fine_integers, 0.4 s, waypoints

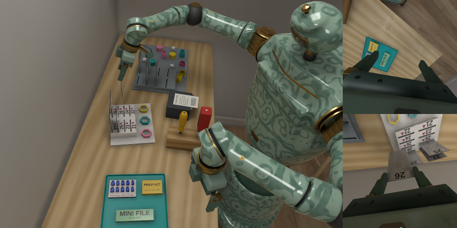R 639 -366 222, 34 -2 -94, 19 98 5, 68. L 521 245 277, 0 0 -100, 0 100 0, 110. Base. Camera 761 548 955, -26 -63 -73, -95 30 8
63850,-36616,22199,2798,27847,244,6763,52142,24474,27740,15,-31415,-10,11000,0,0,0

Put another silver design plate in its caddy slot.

66437,-32173,18683,2304,27750,504,5774,52121,24484,27739,16,-31418,6,11000,14,4,0
